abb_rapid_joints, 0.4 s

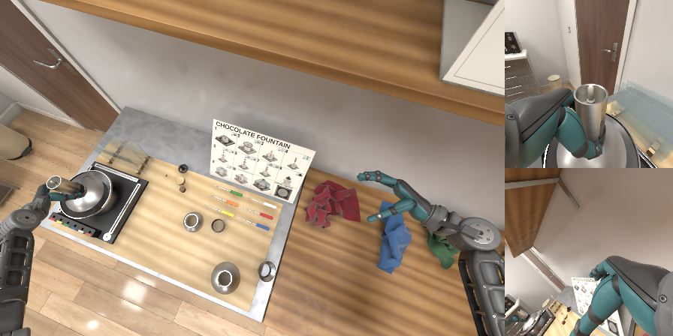R joints -38 37 27 116 117 -56 -4, 357 -309 424, -1 94 -34, 100 1 1, 96, tips 15 -12 123, 21 106 124, 4 106 125, -13 107 122. L joints -11 43 17 63 66 -27 21, 443 685 198, 42 -31 -85, -58 -81 1, 52, tips 16 -13 125, 24 -80 125, 6 -80 125, -10 -43 55. Torso joints 646. Base. Head 0 68. Camera 217 0 985, 37 0 -93, 0 -100 0
T_ROB_R: MoveAbsJ [-38.5,37.1,27.3,116.2,117.3,-56.3,-4.2], vmax, fine, tool0;
T_ROB_R: g_MoveTo 96.0;
T_ROB_R: Set_thumb [15.0,-12.0,123.1];
T_ROB_R: Set_index [21.1,105.6,124.2];
T_ROB_R: Set_middle [4.0,106.3,125.3];
T_ROB_R: Set_ring [-12.5,106.7,121.6];
T_ROB_L: MoveAbsJ [-11.4,43.2,16.9,63.5,66.4,-27.2,20.5], vmax, fine, tool0;
T_ROB_L: g_MoveTo 51.7;
T_ROB_L: Set_thumb [15.7,-13.2,124.7];
T_ROB_L: Set_index [23.9,-79.8,125.5];
T_ROB_L: Set_middle [6.4,-79.9,125.4];
T_ROB_L: Set_ring [-10.0,-43.1,55.4];
Set_torso [646.4];
Set_base [0.0,0.0,0.0];
Set_head [-0.1,68.2];

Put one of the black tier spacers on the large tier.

T_ROB_R: Set_thumb [14.9,-12.0,123.1];
T_ROB_L: MoveAbsJ [-11.3,43.1,16.8,63.5,66.2,-27.2,20.7], vmax, fine, tool0;
T_ROB_L: g_MoveTo 75.6;
T_ROB_L: Set_thumb [15.3,-1.9,124.6];
T_ROB_L: Set_index [24.0,-91.3,125.4];
T_ROB_L: Set_middle [6.4,-91.9,125.4];
T_ROB_L: Set_ring [-9.9,-40.5,62.1];
Set_base [-0.1,-0.2,0.0];
Set_head [-0.3,68.2];
